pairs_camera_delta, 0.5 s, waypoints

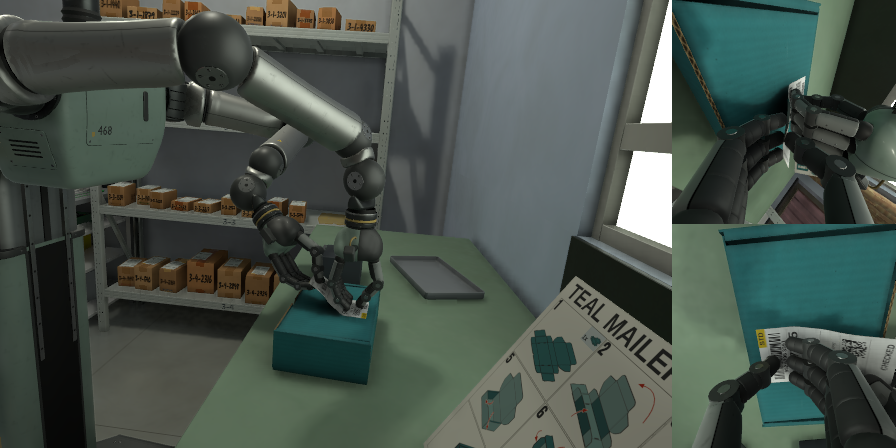R 35 146 805, -7 97 22, -98 -11 15, 7, tips 0 -13 145, 23 11 146, 0 11 146, -23 12 147. L -42 109 815, 61 75 -26, 67 -66 -33, 0, tips 0 9 144, 23 -6 146, 0 -6 146, -23 -6 145. Base. Camera 1218, 7 -97 -23

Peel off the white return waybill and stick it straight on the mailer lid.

R: position x=-1 y=+9 z=+1 rotation rx=+0.6 ry=+0.0 rz=+0.1 grip=-1 thumb thumb_x=+0 thumb_y=+0 thumb_z=+0 index index_x=+0 index_y=+0 index_z=+0 middle middle_x=+0 middle_y=+0 middle_z=+0 ring ring_x=+0 ring_y=-1 ring_z=-1 | L: position x=+0 y=+0 z=+0 rotation rx=+0.1 ry=+0.1 rz=+0.0 grip=+1 thumb thumb_x=+0 thumb_y=-3 thumb_z=-1 index index_x=+0 index_y=+0 index_z=+0 middle middle_x=+0 middle_y=+3 middle_z=-1 ring ring_x=+0 ring_y=+0 ring_z=+0 | base forward=+0 left=+0 turn_left=+0.0
